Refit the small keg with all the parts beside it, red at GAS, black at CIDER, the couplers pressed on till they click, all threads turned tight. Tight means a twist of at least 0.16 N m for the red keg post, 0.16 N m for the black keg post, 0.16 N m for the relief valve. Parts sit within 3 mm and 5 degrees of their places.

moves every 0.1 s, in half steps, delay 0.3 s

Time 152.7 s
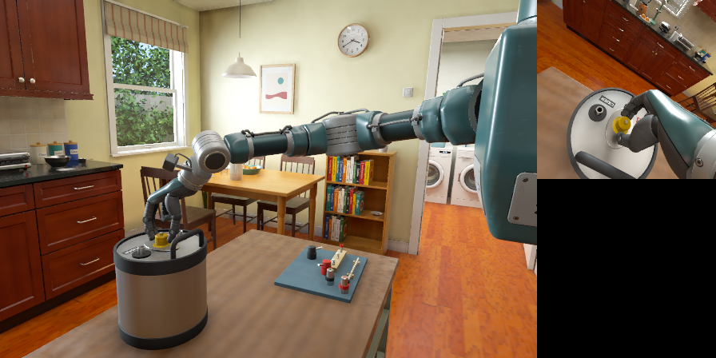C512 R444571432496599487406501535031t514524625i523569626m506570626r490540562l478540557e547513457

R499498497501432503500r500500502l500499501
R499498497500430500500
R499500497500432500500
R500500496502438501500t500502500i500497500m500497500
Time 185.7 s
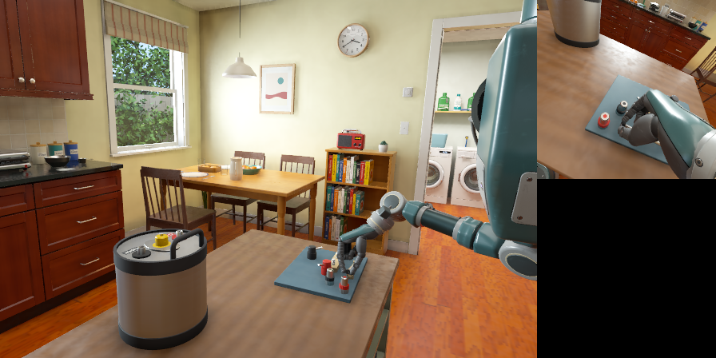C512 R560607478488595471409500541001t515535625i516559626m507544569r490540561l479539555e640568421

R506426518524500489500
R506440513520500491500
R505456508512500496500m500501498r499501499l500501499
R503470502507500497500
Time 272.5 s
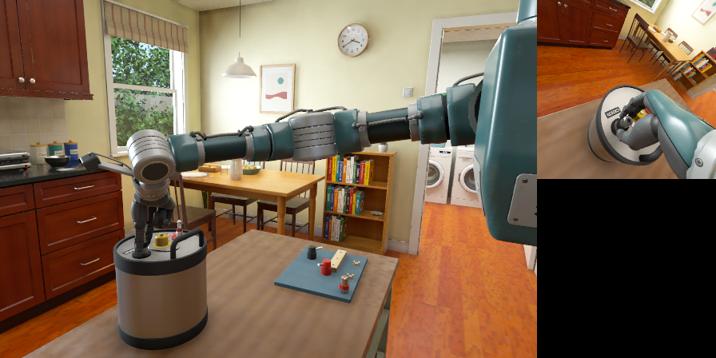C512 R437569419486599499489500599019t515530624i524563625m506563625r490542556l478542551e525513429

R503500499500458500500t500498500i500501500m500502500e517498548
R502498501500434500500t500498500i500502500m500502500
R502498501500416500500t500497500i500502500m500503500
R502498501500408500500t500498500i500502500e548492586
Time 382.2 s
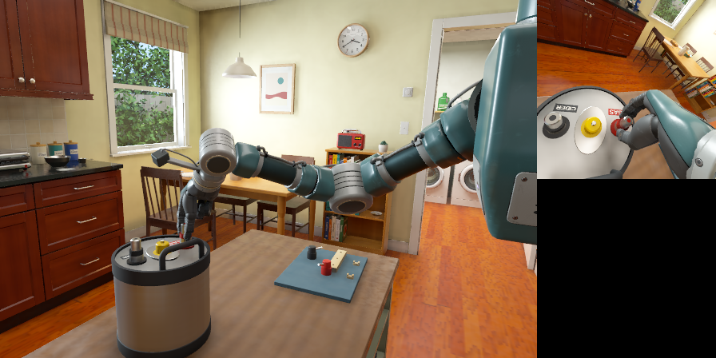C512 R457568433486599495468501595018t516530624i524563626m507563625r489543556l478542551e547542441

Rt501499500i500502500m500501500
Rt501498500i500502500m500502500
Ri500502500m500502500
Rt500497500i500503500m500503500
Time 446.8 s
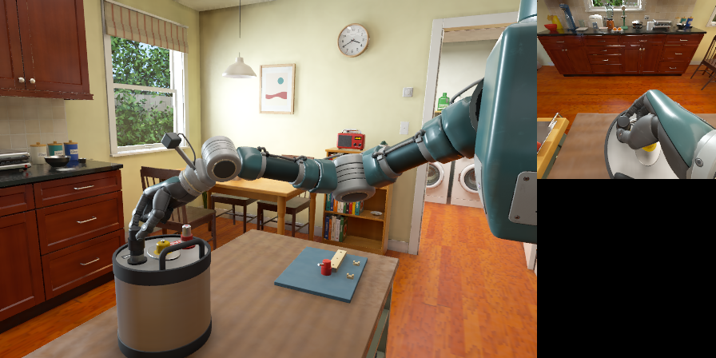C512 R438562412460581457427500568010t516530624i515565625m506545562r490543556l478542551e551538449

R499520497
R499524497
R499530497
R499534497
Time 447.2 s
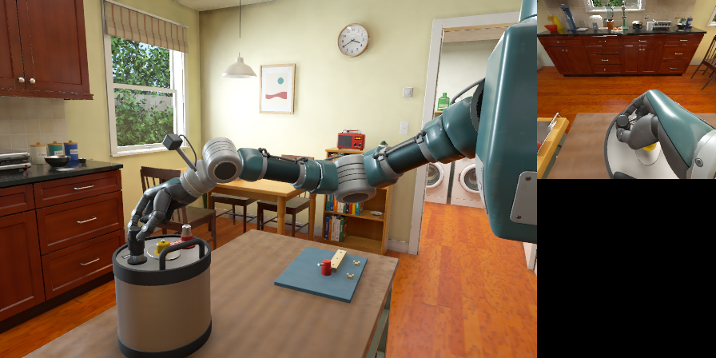C512 R438562412460581457427500568009t516531624i518565625m506545562r490543556l478542551e552539449

R501538498
R499542497
R499546497
R499550497
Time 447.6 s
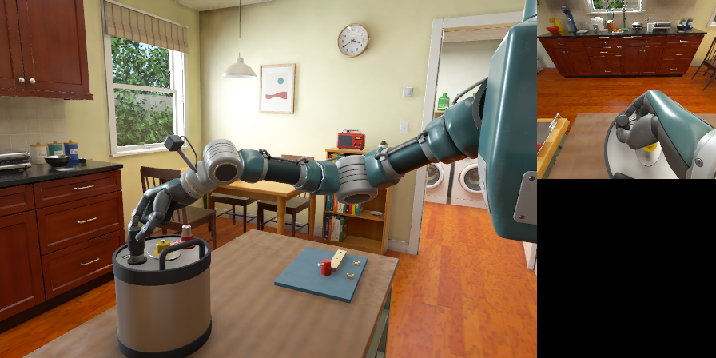C512 R438563412459580457427499568009t518531624i517565625m506545562r490543556l478542551e552539449

R499554497
R499558497e504510498
R498564496
R493504500501500498500
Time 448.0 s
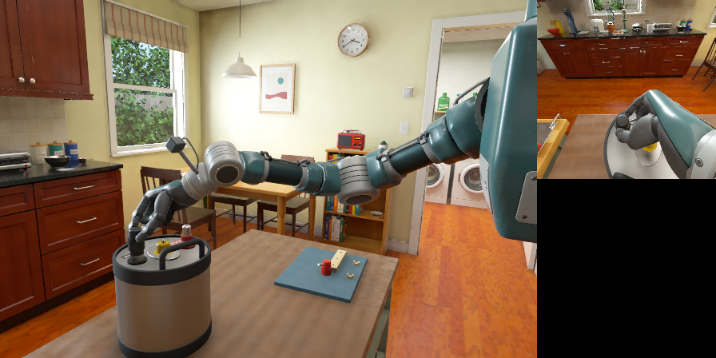C512 R438563412458580457427498568009t518531624i518564625m506545562r490543556l478542551e552540448

hold
hold
Rt502530488i503476490
hold
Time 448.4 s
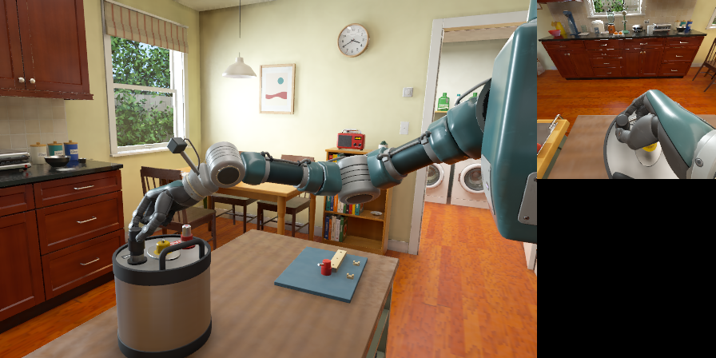C512 R438563413457580457426497568009t518530624i518564625m506545562r490543556l478542551e552539449

hold
R498506499
R498502499
R498498499
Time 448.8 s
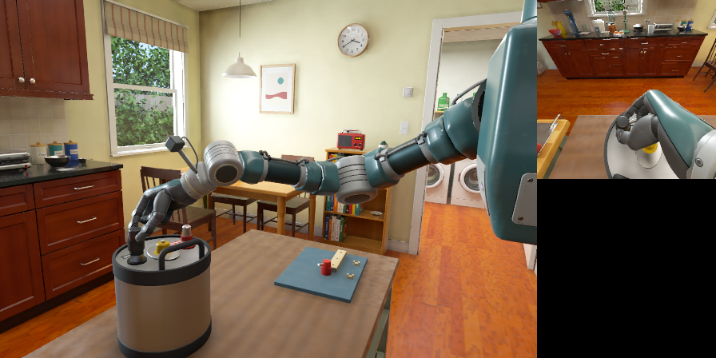C512 R438562412458579457426498568010t517529624i516563624m506545562r490543556l478542551e552539449

R498496499
R498494499
R498490499
hold
hold
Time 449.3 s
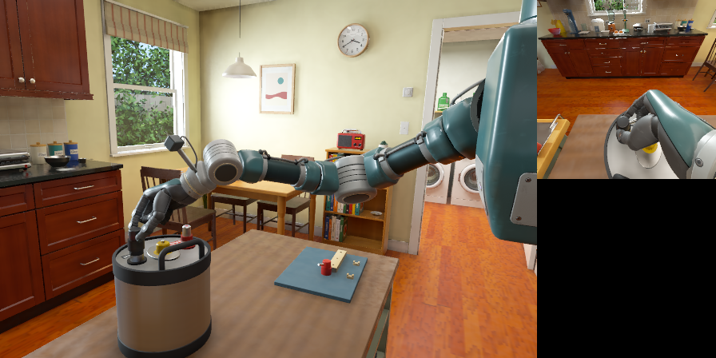C512 R438562412458580457426498568010t516529624i516563625m506545562r490543556l478542551e552539449

R502498497500500500500
hold
hold
hold
R500494500t503526491i503478492
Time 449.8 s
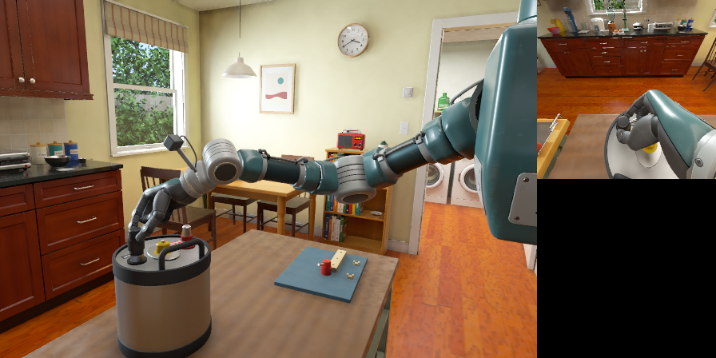C512 R438562412459580457426499568010t516530624i516563625m506545562r490543556l478542551e552539449

R499492502501500503500t501511497i501491497
R499492502t500499500i501500500
R499492502499498502500i500501500
Rt500499500i500502500
R500494500t501500499i500503500
R504482500t501498499i500505500m500500501
R511468505502504501500t501496499i500505500m500499505r500499502l500499501
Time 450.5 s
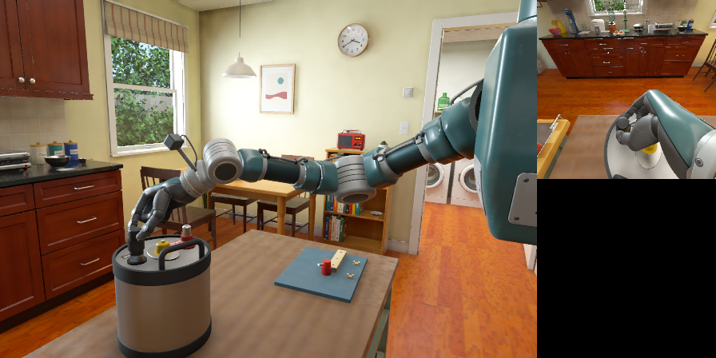C512 R438561413458580456426498567014t515526625i516564625m506545562r490543556l478542551e552539450

R523462512502506501500t500496500m500499506r500498506l501498505
R537470520500506500500i499504500m500500506r500498505l500498504
R560484540500512500500t499497500i500504500m500500506r500497505l501498506
R584502555500516500500m500499505r500498503e575506546
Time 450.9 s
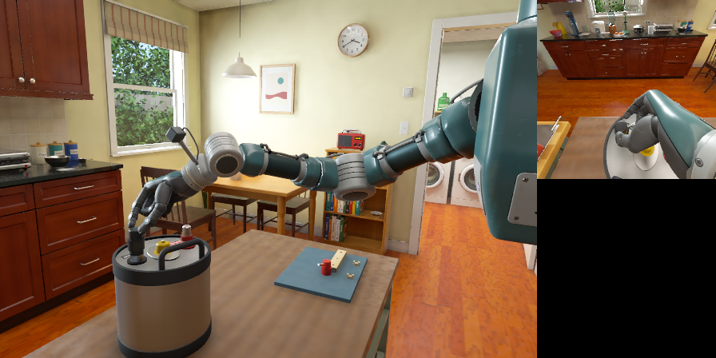C512 R438557414457579457427498568019t516523624i515569625m506545564r490543556l478542551e553537451

R597516560499522502500m500499504r500499503l501500504e591510547
R600524562497526501500l500500502
R599530561498528499500r500500502
R598534558500530500500m500500501r500501501
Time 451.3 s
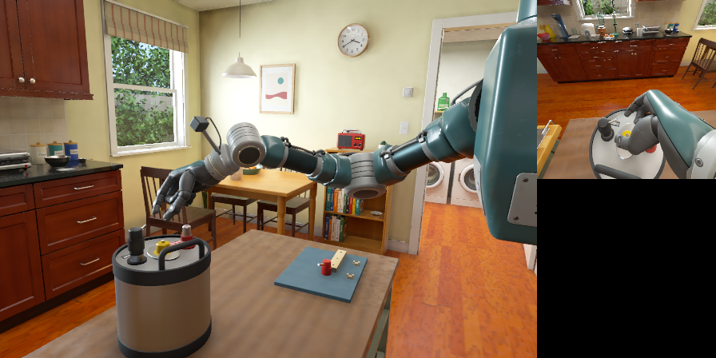C512 R451554423453579461433497574024t515519624i515574625m506544572r490539563l479539557e563538458

R596538557499532502500r500501501e596504520
R595540559499534502500r500501501e594498516
R595542559500536500500e590494511
R594542556500536500500e586490509
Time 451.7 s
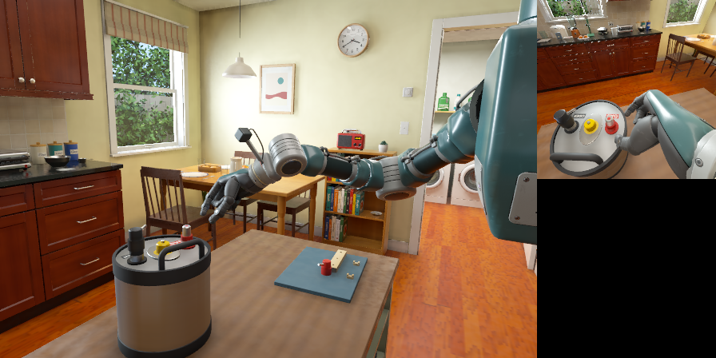C512 R472560437445578470450498587025t515519624i515574625m506543574r490539565l478539559e584541465

R592542557499534502500e583484507
R592544557499534502500e580480505
R592546557499534502500e573472503
R592546557499534502500
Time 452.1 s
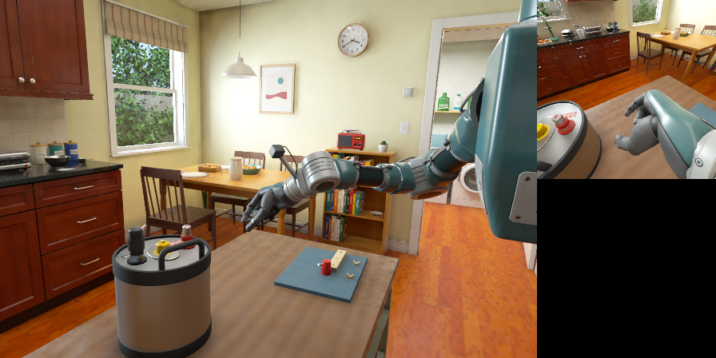C512 R493569451438577485475498597025t515519624i515574625m506543574r490540566l478539559e604540468

R592548557500532500500
R592550557500532500500
R589552558500528500500
R589554558500526500500
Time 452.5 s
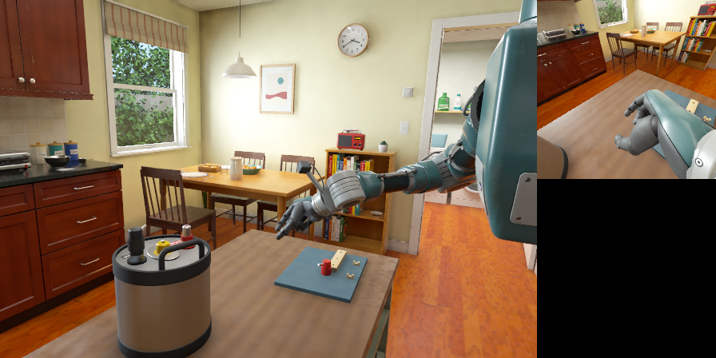C512 R513579465435576501500499600025t515519624i515574625m506543574r490540566l478539559e620534469

R587556557499522502500
R583558556499518502500e526458504
R571554549
R554548538
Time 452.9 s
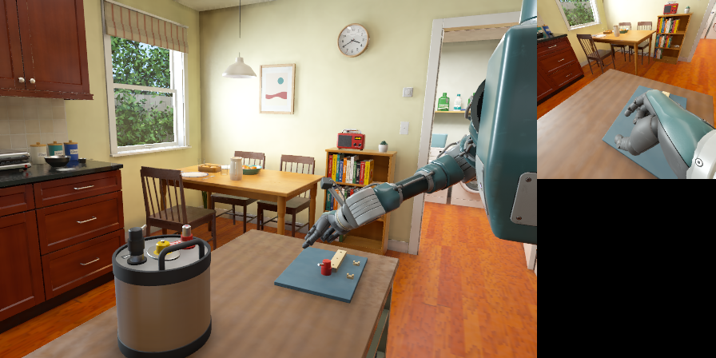C512 R533590479437576514521499598025t515519624i515574625m506543574r490540566l478539559e631526469

R533542523
R514536511
R503522502
R500506500501502498500
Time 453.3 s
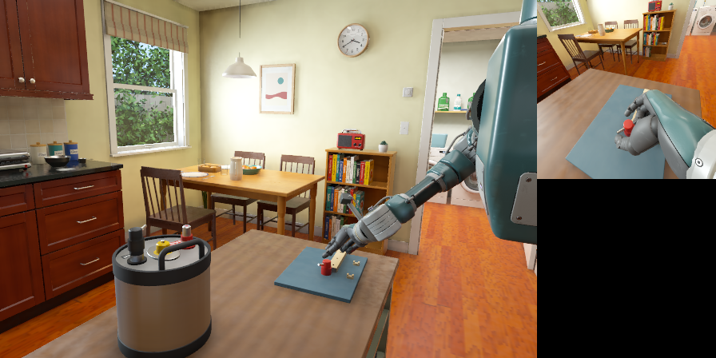C512 R548602490437575519529500596025t515519624i515574625m506543574r490540566l478539559e636519469

R499498497
hold
hold
hold
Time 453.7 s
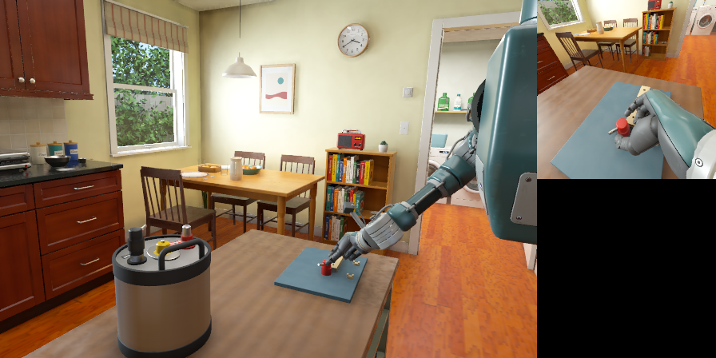C512 R550608492438576519529500596025t515519624i515574625m506543574r490540566l478539559e636522468

R498502503
R496506507
R497510508
R499514506
R499516502500498500500
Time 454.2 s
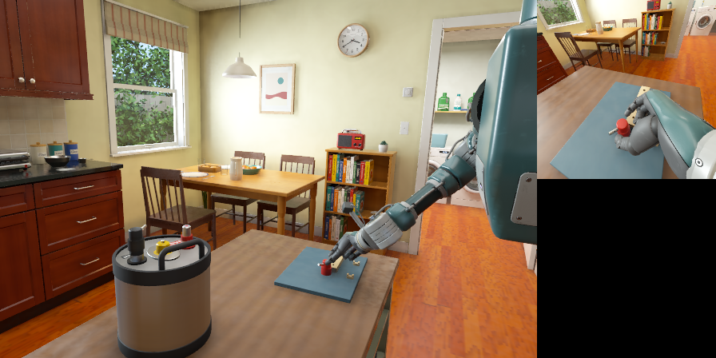C512 R550608493438576519530500596025t515519624i515574625m506543574r490540566l478539559e636522468

R500518500t500502501i500499501
R501514498t500504501i500497501
R502508497t500504500i500496500e505514492
R502504497t500505500i500494500e508512491
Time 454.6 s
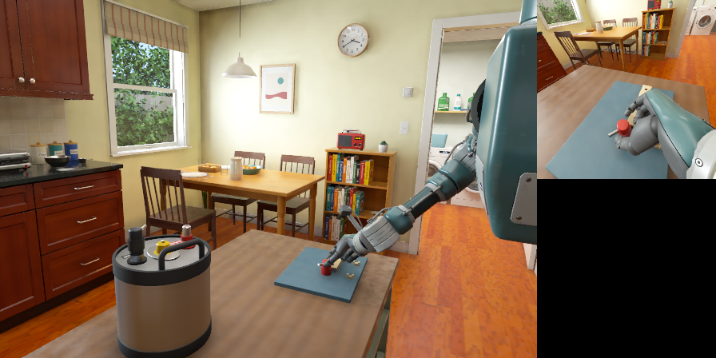C512 R549611494438576519529500596025t515519624i515574625m506543574r490540566l478539559e635525467

Rt500505500i500494500e507508493
hold
Rt500505500i500494500e506506494
Rt500505500i500494500
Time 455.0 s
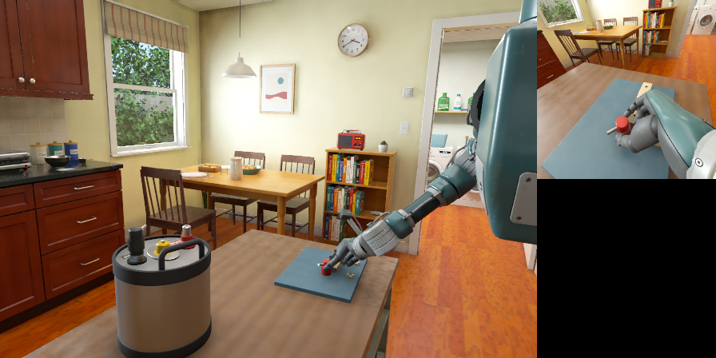C512 R549613494438576519529500596019t515523624i515570625m506543574r490540566l478539559e636528466

Rt500503500i500494500
R499498497t500506498i501493498m500500499
R499494497t501513496i502487495m500500497r500500497l501501498e505502496
R499480497t502519494i503483493e511494497
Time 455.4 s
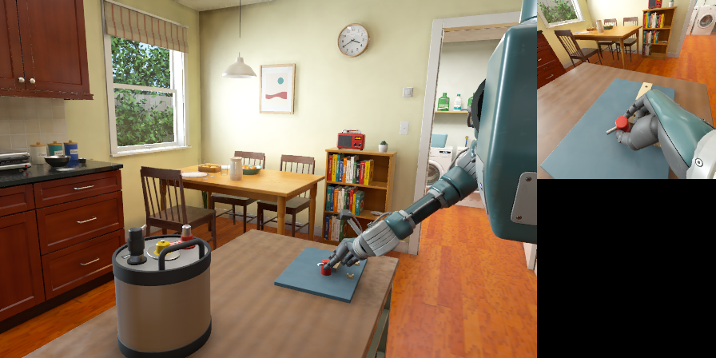C512 R549613494438576519529500596012t515527625i515565626m506543574r490540566l478539559e637529465

R495462492m500500497r500500497l501501497e514486500
R477442484500496500500t501519494m500500497r500500497e512488500
R458428469500492500500m500500497r500500497l500500498e502488504
R438422456502490501500i502483495m500500497r500500497l500500498
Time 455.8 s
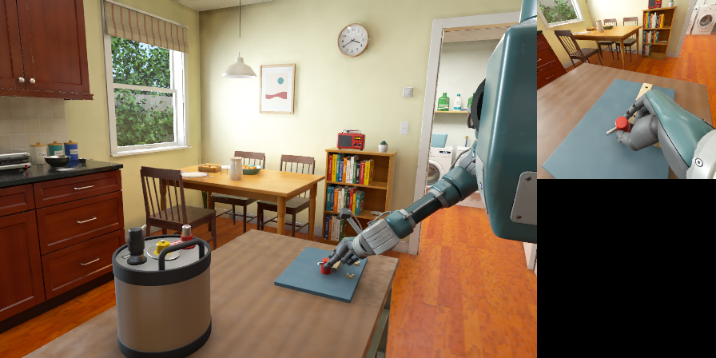C512 R549612494438576519529500596010t515528624i516563625m507544572r490540564l479540558e638529464

R422422447502486501500
R415428443500484500500t502517495i502482494m500500497r500501497l500501498
R414432442500482500500
R412436441500480500500t503517495m500500497r500501498l500501498e450538502
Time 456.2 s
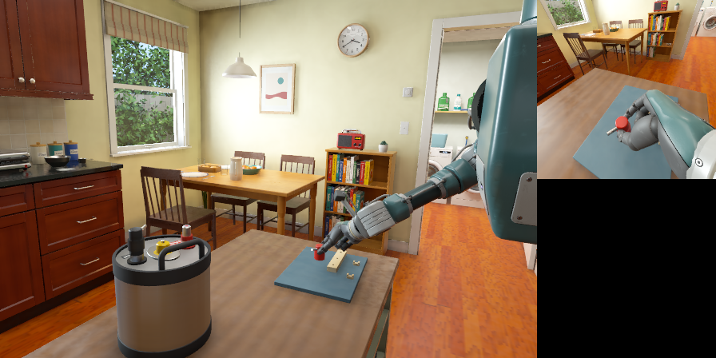C512 R540597489437576516524500597010t515529624i516563625m507544569r490540561l479540555e638527465

R412438441499480502500
R410438440499480502500m500501498r499501498l500501498
R411442438500480500500
R410444437502480501500e413534496
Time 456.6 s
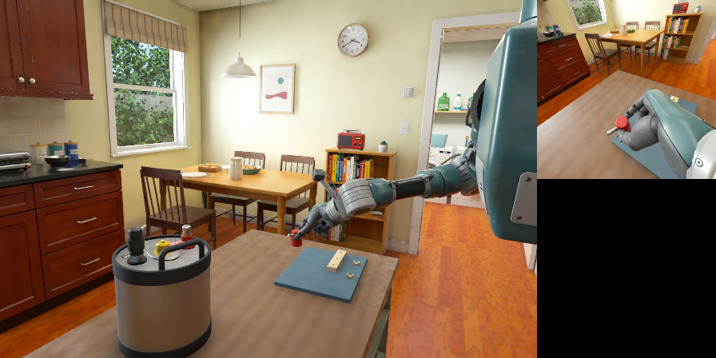C512 R521582476436576507511500599010t515529624i515563626m507544566r490541558l478541553e629536465

R408446436502480501500
R407446437499480502500
R407448437499482502500
R406450435500484500500e392508480
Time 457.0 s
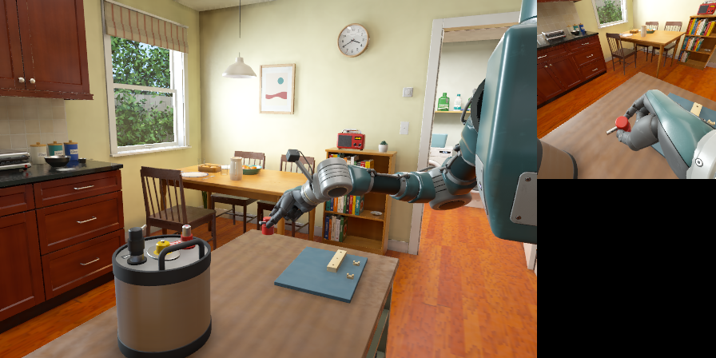C512 R501570463435576498496500600010t515529624i515563626m507545564r490542556l478542551e612546463

R406454435500486500500e392500477
R410460437500488500500e396496471
R415468440500492500500e406494465
R430480449e424494467
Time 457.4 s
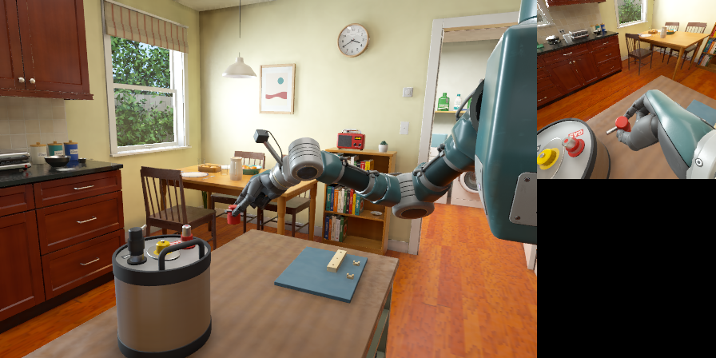C512 R480559449436576489482500598010t515529624i515563626m507545564r490542556l478542551e588550459

R449494461e447498472
R472510478e476504482
R490518489
R500514496499500502500
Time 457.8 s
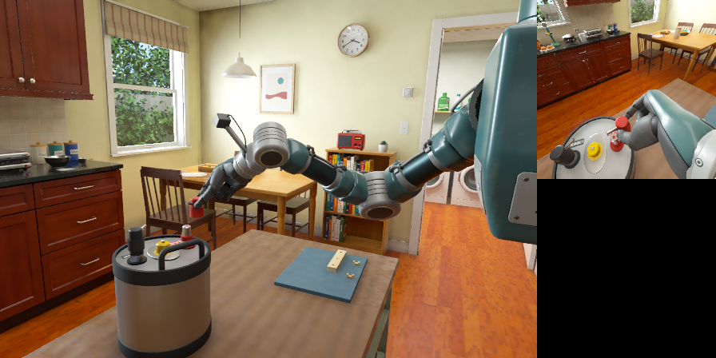C512 R462552436437576485476500597010t515529624i515563626m507545564r490542556l478542551e567549452

hold
R501500498
hold
hold
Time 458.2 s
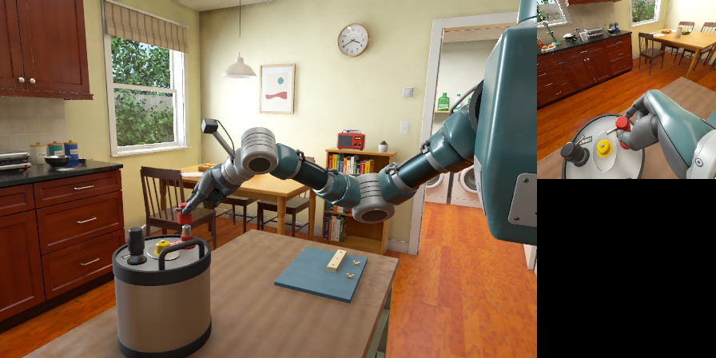C512 R458555434437576484476500597010t515529624i515563626m507545564r490542556l478542551e564550449

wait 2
R502500497
R504502493502500501500
R504504493
R503506495
R503508495t501517495i503482494m500500499r500501500
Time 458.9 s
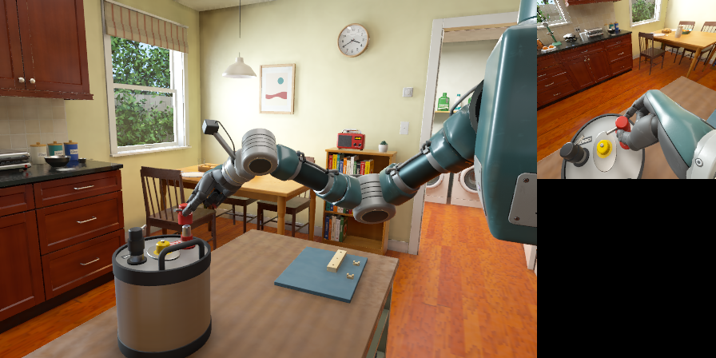C512 R458555434436576484476500597010t515529624i515563626m507545564r490542556l478542551e564550449

R502508497
R502508497
R501510498
R501512498
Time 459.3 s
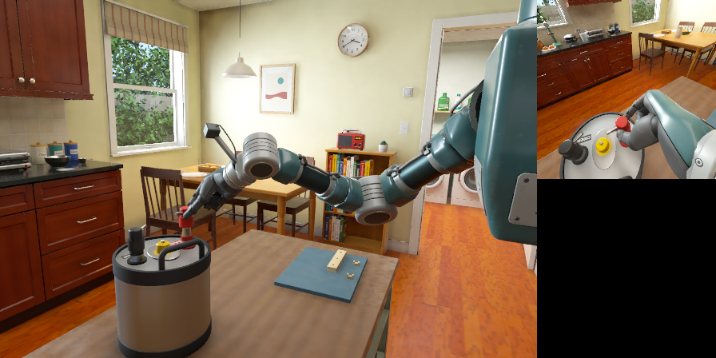C512 R458557433436576485476500597010t515529624i515563626m507545563r490542556l478542551e565551449

R499512497
R499510497
R502510497
R502510497
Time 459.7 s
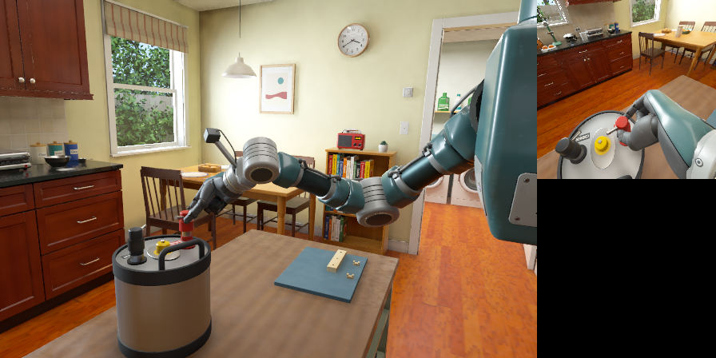C512 R458559433436576485476500597010t515529624i515563626m507545563r490543556l478542551e566552449

R501510498
R501508498
R502498497
R499498497
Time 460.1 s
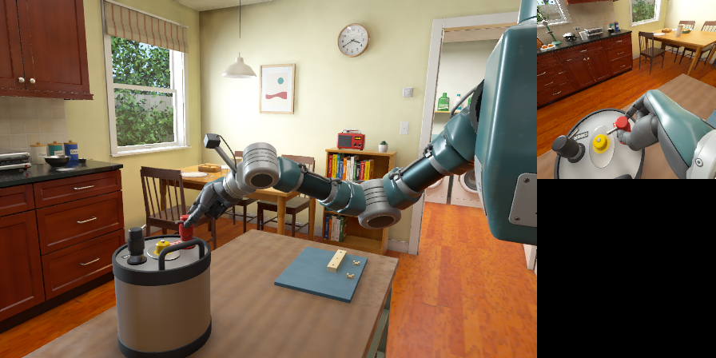C512 R458562433436575485476500597010t515529624i515563626m507545563r490543556l478542551e567553448

hold
hold
hold
hold
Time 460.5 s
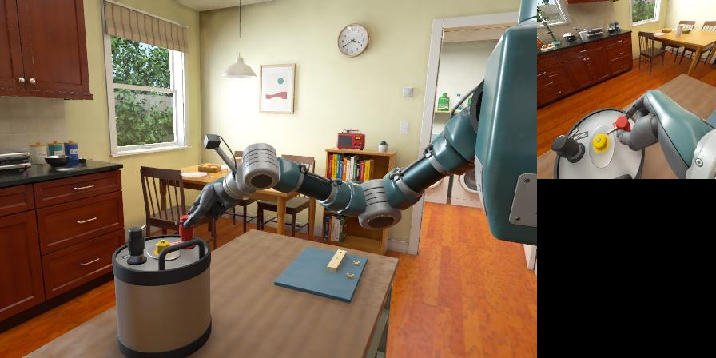C512 R458562433436575485476500597010t515529624i515563626m507545563r490543556l478542551e567553448

Rt501519494i503481493
R501504498t502527490i505473488
R501508498t502528490i505472488
R501512498
R499516497
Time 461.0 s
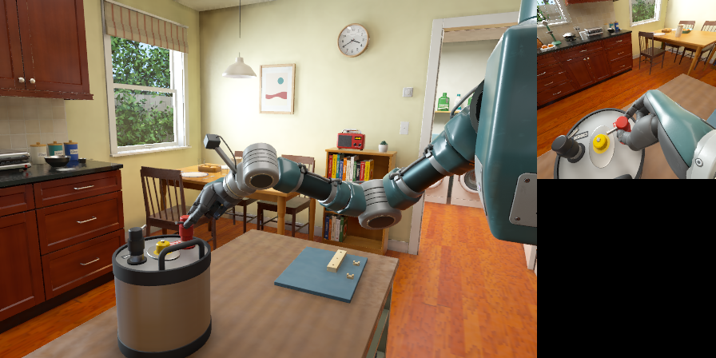C512 R458562433436575485476500597010t515529624i515563625m507545563r490543556l478542551e567553448

R499520497
R499524497
R498528499
R498532499t502528489
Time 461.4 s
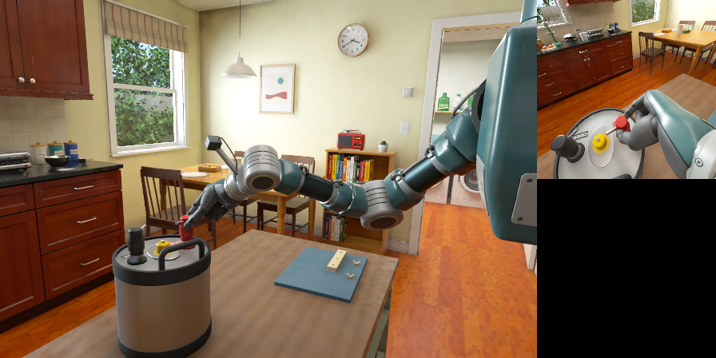C512 R459562433435575485476499597010t516529624i517563625m507545563r490543556l478542551e567554448

R497536498
R497540498
R497544498
R495548497
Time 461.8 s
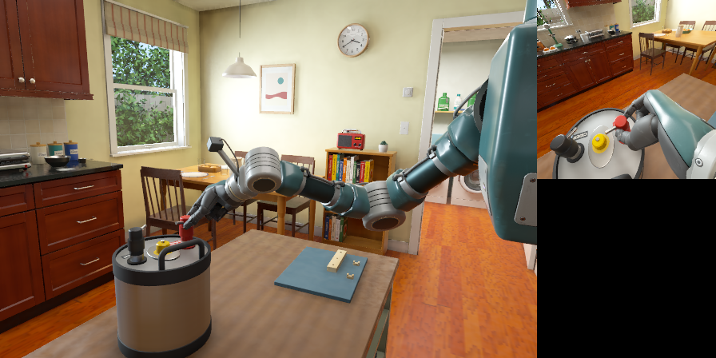C512 R459563433434574485476499597010t518529624i518562625m507545563r490543556l478542551e568554448

R495550497
R495554497
R493504500500500500500
hold
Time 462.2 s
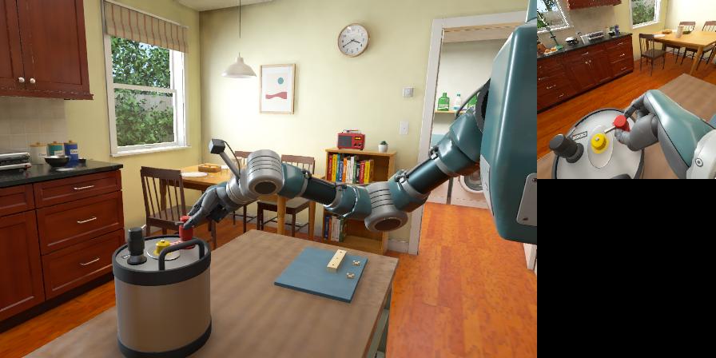C512 R459563433433573485476498597010t520528624i518562625m507545563r490543556l478542551e569555448

hold
hold
hold
hold
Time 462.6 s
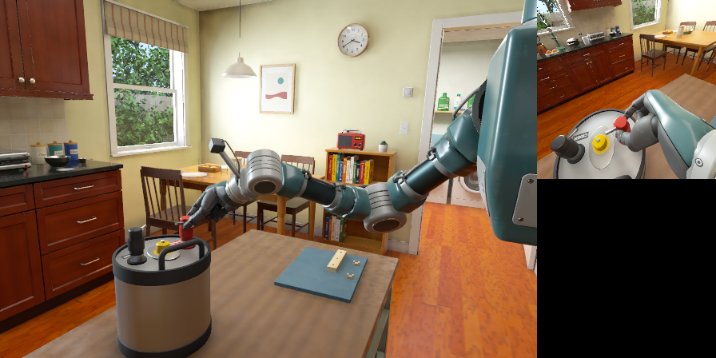C512 R459563433433573485476498597010t517528624i517561625m507545563r490543556l478542551e569555448

R496506500
R496502500
R496498500
R496496500
R496492500
R496490500
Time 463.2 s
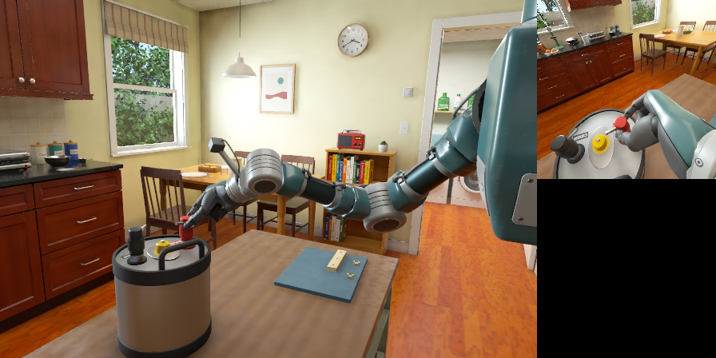C512 R459563433433573485476498597011t517528624i517561625m507545563r490543556l478542551e569555447

Rt504530489i503475489
hold
hold
R502498497500500500500
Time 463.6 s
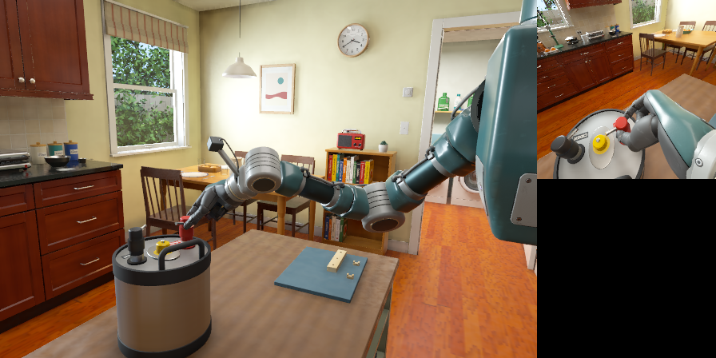C512 R458562433434574485476499597011t516528624i517561625m507545563r490543556l478542551e569555447

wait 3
R502498497
R502498497500500500500
hold
hold
Rt503528490
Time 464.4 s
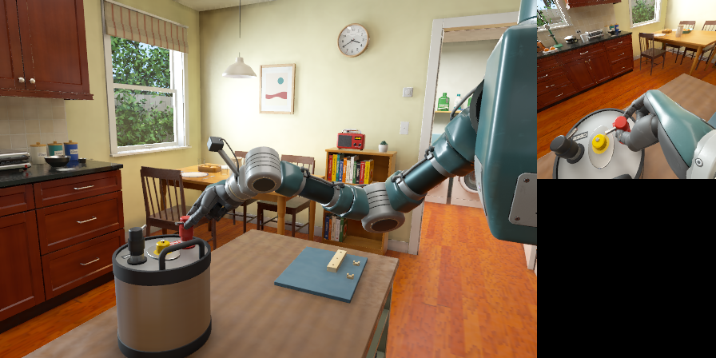C512 R459563433434574485476499597010t517528624i518562625m507545563r490543556l478542551e569555447

R498494499t502514496i501487496
R496490500501498503500t500499500i500501500
hold
R498492499501498503500t501499500i500502500
R499496497502498501500t501500500i500502500
R501496498t501498500i500503500
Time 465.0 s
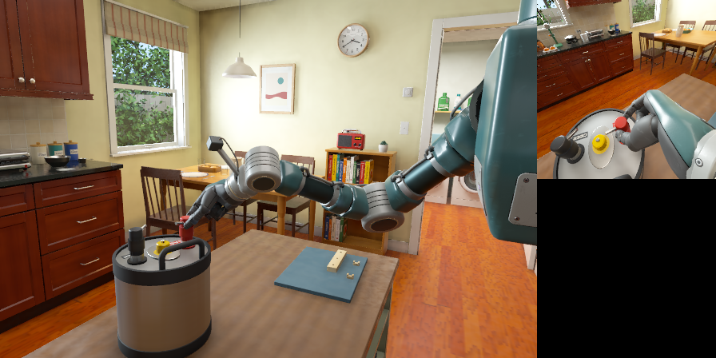C512 R459562434434574484476499597012t516527624i518562625m507545563r490543556l478542551e569555448

R506486499t500495500i499507500m500499505r500498503l500500502
R512470500500504500500m500499506r500498506l501498505
R522456507t499498500i498505500m499500507r500498506l500499503
R533446516i498503500m499500506r500500503l501498505
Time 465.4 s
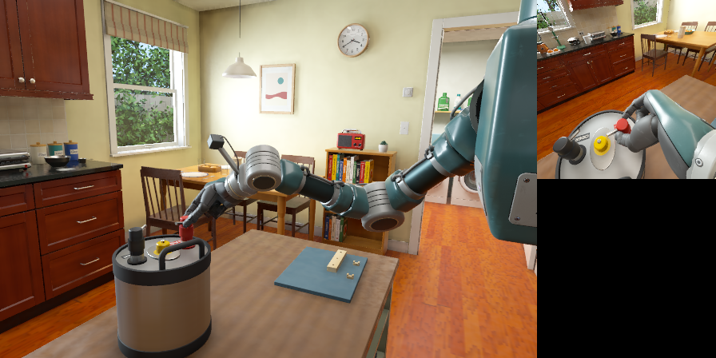C512 R458561434434573484475498597016t516524625i518565625m507545563r490543556l478542551e569554448

R548440532t499495500i499508500m500500505r500500502e527474540
R558438543t499489500i499513500m500500502r500500502l501499504
R557442545t500487500i500513500m500500502r500500502l500500502
R548450537t500491500i500509500r500500502
